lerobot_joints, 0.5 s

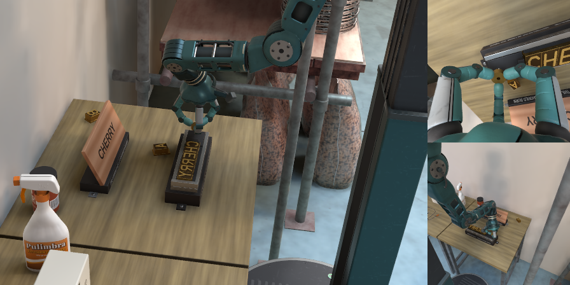R joints 7 11 70 -31 -107 -52, 375 -90 824, 0 0 -100, 73 68 0, 21, tips 0 -18 136, 16 9 136, -17 10 136. Torso joints 827. Camera 227 1406 1791, 5 -83 -56, -99 -11 6
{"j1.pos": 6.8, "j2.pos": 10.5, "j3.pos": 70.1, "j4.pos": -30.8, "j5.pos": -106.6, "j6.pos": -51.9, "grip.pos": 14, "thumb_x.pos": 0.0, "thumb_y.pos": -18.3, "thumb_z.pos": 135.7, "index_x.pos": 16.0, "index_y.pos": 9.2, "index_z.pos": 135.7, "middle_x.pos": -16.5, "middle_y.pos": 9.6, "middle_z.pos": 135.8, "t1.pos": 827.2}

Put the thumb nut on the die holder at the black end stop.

{"j1.pos": 6.8, "j2.pos": 10.6, "j3.pos": 69.4, "j4.pos": -30.7, "j5.pos": -105.7, "j6.pos": -51.8, "grip.pos": 4, "thumb_x.pos": 0.0, "thumb_y.pos": -8.9, "thumb_z.pos": 129.2, "index_x.pos": 1.5, "index_y.pos": 0.7, "index_z.pos": 124.2, "middle_x.pos": -1.6, "middle_y.pos": -0.4, "middle_z.pos": 122.8, "t1.pos": 827.2}
